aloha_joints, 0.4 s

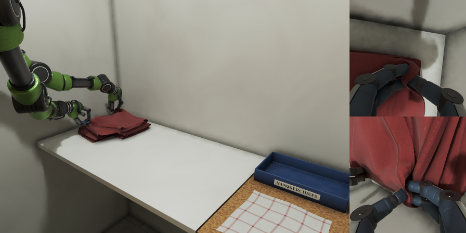R joints -55 31 41 85 50 111, 595 240 64, 66 10 -74, -74 0 -67, 0, tips 0 -7 141, 12 6 144, -12 8 144. L joints -3 40 39 -31 -30 -160, 793 245 65, 20 27 -94, 98 0 21, 0, tips 0 4 140, 12 -6 144, -12 -6 144. Torso joints 687. Base. Camera -179 -1003 588, 73 60 -34, 63 -77 -1
[-0.061, 0.692, 0.684, -0.542, -0.515, -2.798, 0.00, 0.000, 0.004, 0.140, 0.012, -0.006, 0.144, -0.012, -0.006, 0.144, -0.953, 0.538, 0.716, 1.482, 0.871, 1.943, 0.00, 0.000, -0.007, 0.141, 0.012, 0.006, 0.144, -0.012, 0.008, 0.144, 0.687, 0.000, 0.000, 0.000]

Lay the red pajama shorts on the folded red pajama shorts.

[-0.059, 0.698, 0.660, -0.570, -0.498, -2.773, 0.00, 0.000, -0.016, 0.128, 0.012, 0.012, 0.135, -0.012, 0.013, 0.134, -0.954, 0.553, 0.681, 1.470, 0.874, 1.968, 0.00, 0.000, 0.015, 0.128, 0.012, -0.011, 0.134, -0.012, -0.012, 0.134, 0.687, 0.000, 0.000, 0.000]
